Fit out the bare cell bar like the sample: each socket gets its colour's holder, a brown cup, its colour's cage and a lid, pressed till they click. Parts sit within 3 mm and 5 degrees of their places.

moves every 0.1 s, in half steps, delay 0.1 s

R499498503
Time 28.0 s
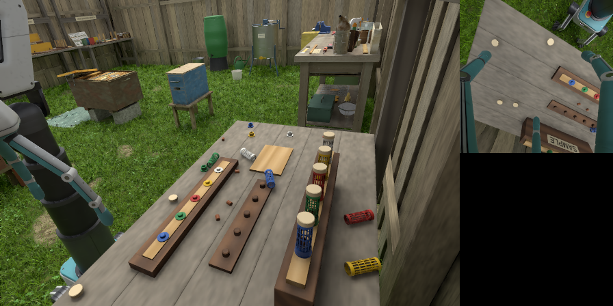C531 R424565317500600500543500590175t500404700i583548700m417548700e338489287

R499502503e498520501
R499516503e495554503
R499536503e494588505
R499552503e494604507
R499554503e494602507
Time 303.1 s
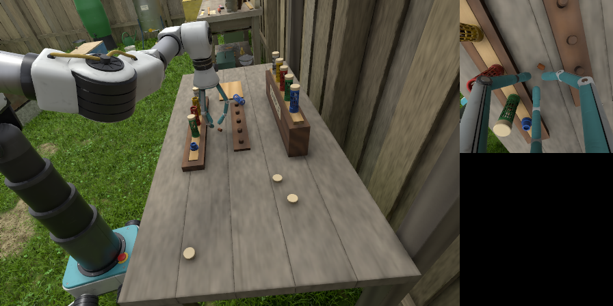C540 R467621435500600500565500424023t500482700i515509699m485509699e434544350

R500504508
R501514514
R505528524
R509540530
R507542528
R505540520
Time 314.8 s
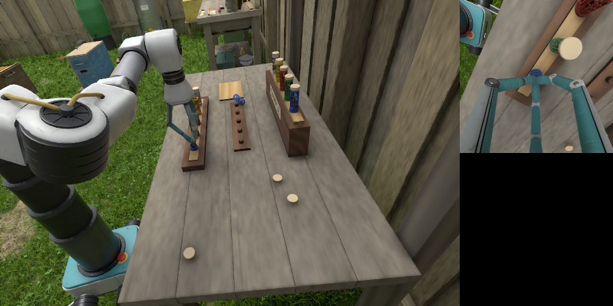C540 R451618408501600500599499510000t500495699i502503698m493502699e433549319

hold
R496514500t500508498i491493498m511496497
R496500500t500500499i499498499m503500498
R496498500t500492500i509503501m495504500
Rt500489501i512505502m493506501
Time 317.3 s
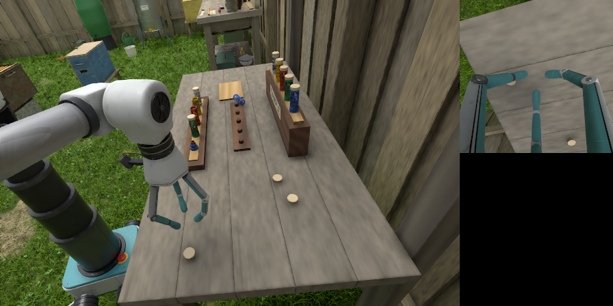C540 R457619326500600501561500579037t500475700i521513700m478512699e402525254

R502502446
R501500474
hold
hold
hold
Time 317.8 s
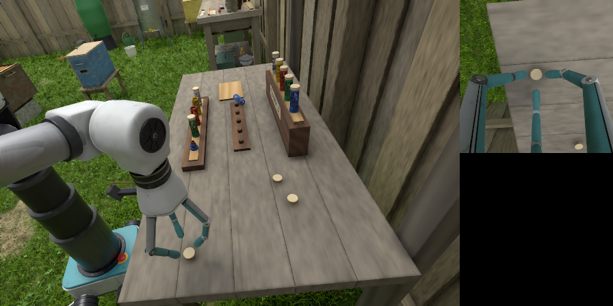C540 R457620316500600500552500585037t500475700i521513700m478512699e399523251

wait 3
R498496502
hold
hold
R498510502
R498526502
R498544502
R498550502
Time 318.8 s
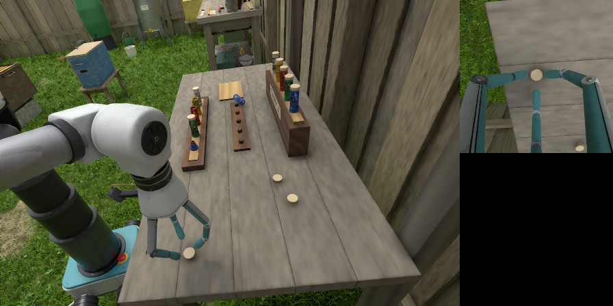C540 R458623317500600500552500585037t500475700i521513700m478512699e399524251

R498544500
R498532500t500503500i497498500m502499500
R498518502t500506500i495497500m504498500
Ri495497500m504498500
Rt500506500i495497500m504498500
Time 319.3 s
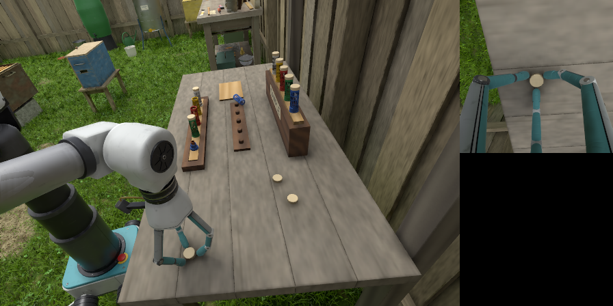C540 R458630316500600500552500585028t500480700i517510700m482511699e400526253

Rt500506500i495497500m504498500
Rt500502500i499499500m504497500
Rt500508497i490494496m510494497
Rt500522491i472483487m527484488
Rt500533485i459476477m540477478
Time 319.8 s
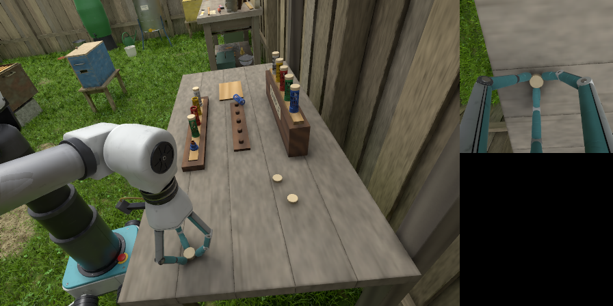C540 R458630317500600500552500585021t500484699i514509700m484510700e400527253

Rm539476478
R498496502t500530487m539475478
R498490502i459475477m540474477
R498480508t500530487i458475476m541473476
R497462530
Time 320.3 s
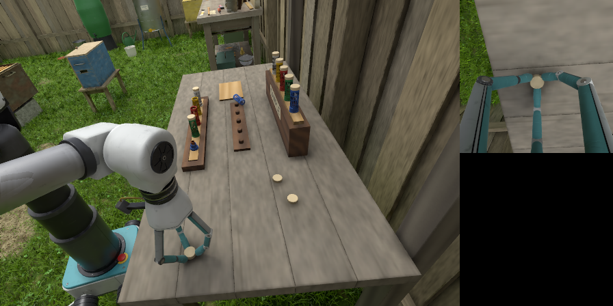C540 R458629317500600500552500585020t500486698i514509699m485511699e400526252

R495446560t500532486i457474475m542472475
R494432598e541504530
R491422628e560510549
R490416648e573512563
R489414656
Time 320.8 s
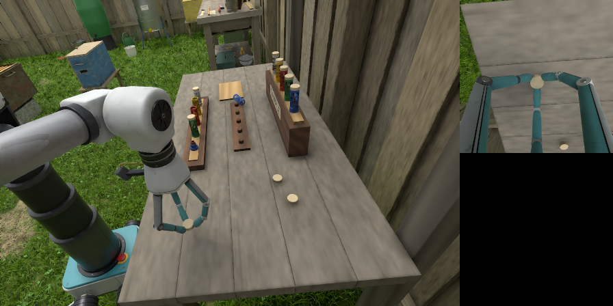C540 R457617334500600500552500585020t500486698i513509699m485510699e408528259

R489414658
R491414658
R489416660
R489422660
R489438664e579500627
